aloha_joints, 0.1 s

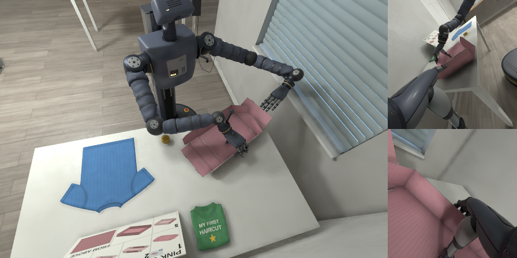R joints 68 11 -76 83 23 -63 58, 654 70 809, 29 9 -95, 90 30 30, 89, tips 12 -26 116, 21 93 126, 4 62 126, -12 58 122, -28 95 107. L joints 50 58 -28 64 112 -97 -79, 529 410 847, 4 -25 -97, -16 95 -26, 96, tips 16 31 114, 25 -138 103, 4 -144 111, -17 -139 104, -37 -122 87. Torso joints 552. Base. Camera 856 -403 1677, -42 32 -85, 54 84 5
[0.872, 1.012, -0.495, 1.117, 1.963, -1.696, -1.381, 1.00, 0.016, 0.031, 0.114, 0.025, -0.138, 0.103, 0.004, -0.144, 0.111, -0.017, -0.139, 0.104, -0.037, -0.122, 0.087, 1.188, 0.200, -1.319, 1.453, 0.404, -1.097, 1.012, 0.92, 0.012, -0.026, 0.116, 0.021, 0.093, 0.126, 0.004, 0.062, 0.126, -0.012, 0.058, 0.122, -0.028, 0.095, 0.107, 0.552, 0.000, 0.000, 0.000]

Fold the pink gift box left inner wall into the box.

[0.877, 1.008, -0.498, 1.110, 1.960, -1.699, -1.382, 1.00, 0.016, 0.031, 0.114, 0.025, -0.138, 0.104, 0.004, -0.144, 0.111, -0.017, -0.139, 0.104, -0.037, -0.121, 0.087, 1.164, 0.201, -1.327, 1.454, 0.347, -1.079, 1.051, 0.76, 0.006, -0.015, 0.120, 0.021, 0.093, 0.126, 0.004, 0.061, 0.125, -0.011, 0.051, 0.118, -0.028, 0.095, 0.107, 0.551, 0.000, 0.000, 0.000]
